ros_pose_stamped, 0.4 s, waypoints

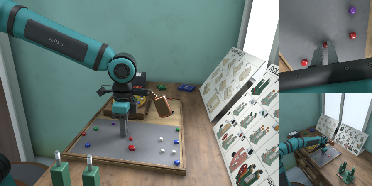R 517 281 32, 0 0 -100, -36 93 0, 11. Camera 858 -190 389, -48 80 -35, 86 52 1
pose: {position: {x: 0.5167, y: 0.2812, z: 0.0316}, orientation: {x: -0.183, y: 0.983, z: 0.002, w: 0.000}}
gripper: {position: 0.0111}

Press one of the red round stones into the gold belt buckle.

pose: {position: {x: 0.5140, y: 0.2879, z: 0.0522}, orientation: {x: -0.183, y: 0.983, z: 0.002, w: 0.000}}
gripper: {position: 0.0001}
